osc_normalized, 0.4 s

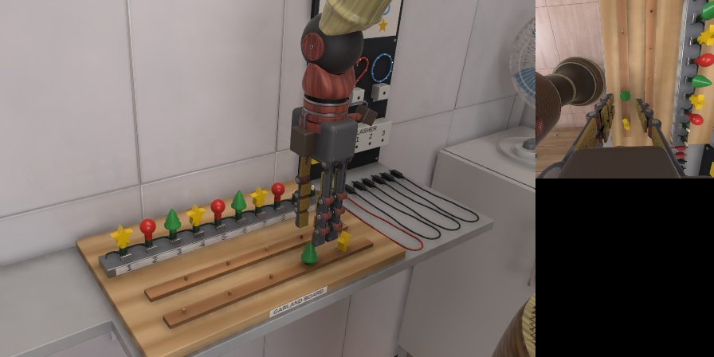R 472 182 105, 0 0 -100, 98 22 0, 43. Camera -124 525 518, 82 -36 -45, -38 -92 5

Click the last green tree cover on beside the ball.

[0.012, 0.005, -0.337, 0.000, 0.000, 0.000, 0.35]
